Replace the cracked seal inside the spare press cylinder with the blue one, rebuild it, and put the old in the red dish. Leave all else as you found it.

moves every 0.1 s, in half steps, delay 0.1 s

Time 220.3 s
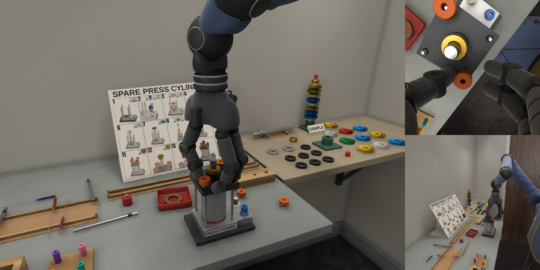C522 R505567370499600500577500436035t500467678i515524678m485524678e610452399

R442500489t500509498
R440500476t500503500
R455498480t500498501
R472500490t500497501i500491499
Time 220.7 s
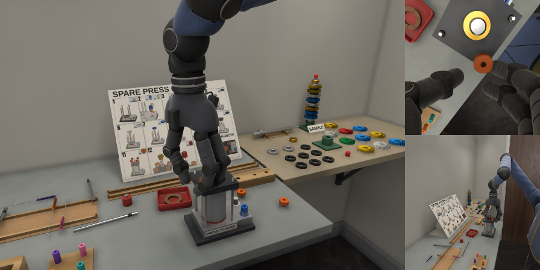C522 R494567368501600500577499436029t500477676i515532679m485524678e600452396

R506500483i500489498
R537498475i500489498e533496504
R554498493i500493498e549496508
R555496519i500501500
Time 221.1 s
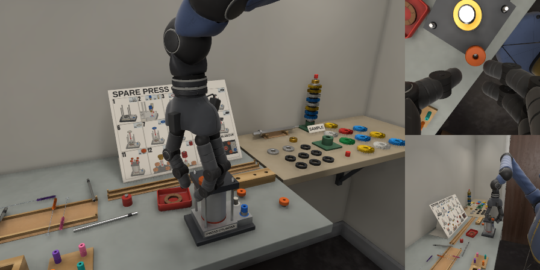C522 R498567365500600500577500436026t500475677i515522678m485524678e600452396

R542498525
R529500520i500503501
R496502515t500509498
R463500509t500510497
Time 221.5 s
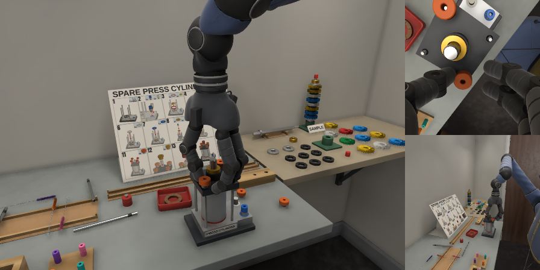C522 R505567371499600500577500436034t500467678i515524678m485524678e610452398

R442500489t500508497
R440500474t500502499e441498482
R453500478t500499501
R470500490t500497501i500491498
